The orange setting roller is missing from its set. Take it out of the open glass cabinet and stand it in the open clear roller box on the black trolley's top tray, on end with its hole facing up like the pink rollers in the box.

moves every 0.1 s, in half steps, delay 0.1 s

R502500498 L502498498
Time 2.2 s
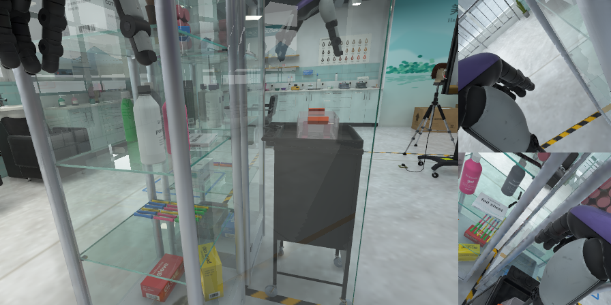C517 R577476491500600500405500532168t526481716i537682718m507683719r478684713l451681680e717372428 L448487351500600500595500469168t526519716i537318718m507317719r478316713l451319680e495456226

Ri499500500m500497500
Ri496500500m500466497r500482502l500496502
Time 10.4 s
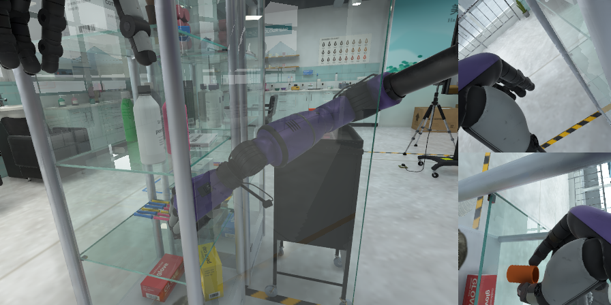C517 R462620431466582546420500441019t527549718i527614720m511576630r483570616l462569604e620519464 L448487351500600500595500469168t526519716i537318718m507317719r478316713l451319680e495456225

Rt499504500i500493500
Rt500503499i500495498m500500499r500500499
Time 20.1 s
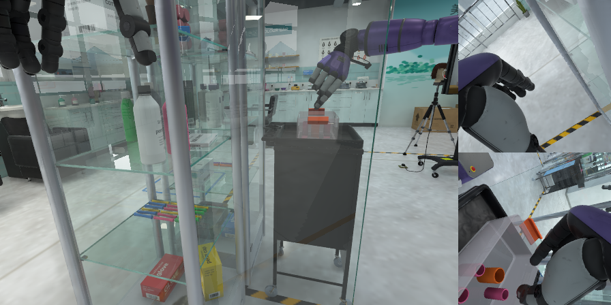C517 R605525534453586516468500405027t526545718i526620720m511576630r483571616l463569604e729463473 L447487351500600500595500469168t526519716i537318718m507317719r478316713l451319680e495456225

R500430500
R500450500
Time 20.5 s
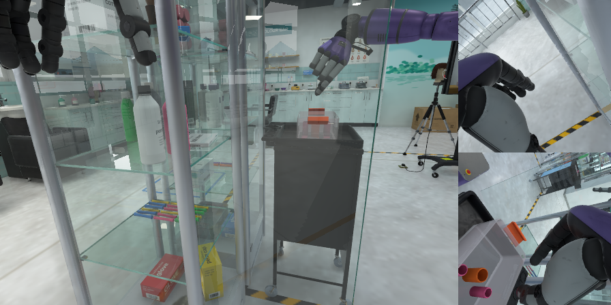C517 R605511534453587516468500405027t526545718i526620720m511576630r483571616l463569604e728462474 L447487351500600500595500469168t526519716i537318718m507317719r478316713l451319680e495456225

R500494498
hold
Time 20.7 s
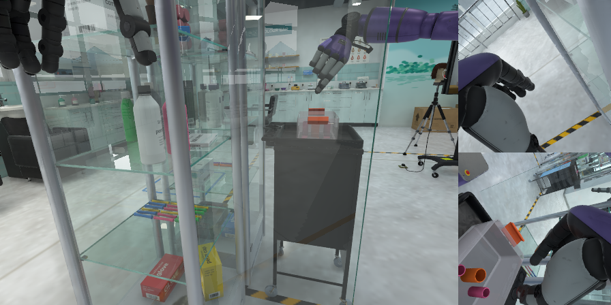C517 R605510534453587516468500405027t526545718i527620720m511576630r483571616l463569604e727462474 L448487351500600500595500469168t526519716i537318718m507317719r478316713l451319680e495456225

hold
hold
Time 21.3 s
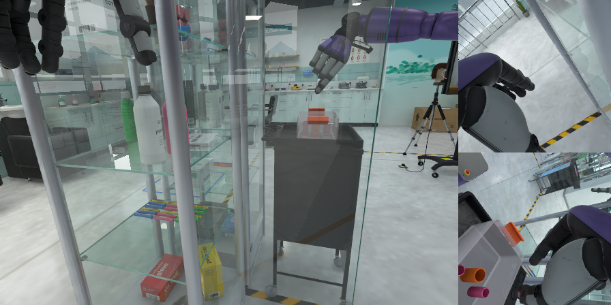C517 R604510534453587516468500405026t526545718i528619720m510576630r483571616l463569604e727462474 L448487351500600500595500469168t526519716i537318718m507317719r478316713l451319680e495456225

Rm499501500
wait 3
Rm499500501
Ri501500500
hold
Rm499500500
Ri501500500m498500500
hold
Rm499500500
hold
hold
Rm499500500
hold
Ri500500499
Rm499500500
Ri501500500m498500500
hold
hold
Rm499500500
Ri500500499m498500500
hold
Ri500501500m498500500
Ri500501501
done
